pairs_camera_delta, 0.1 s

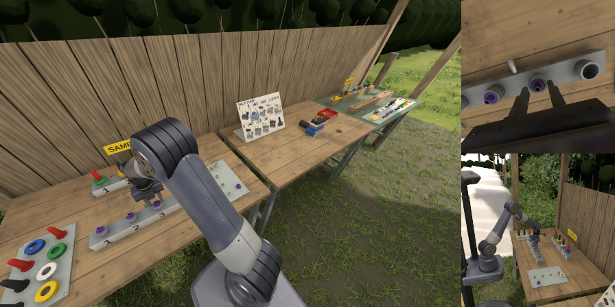R -340 216 696, 0 74 67, 84 -36 40, 39. Base. Camera 1578, 0 -74 -67

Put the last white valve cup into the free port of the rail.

position x=+6 y=-17 z=-5 rotation rx=+0.0 ry=+0.4 rz=+0.3 | base forward=+0 left=+0 turn_left=+0.0
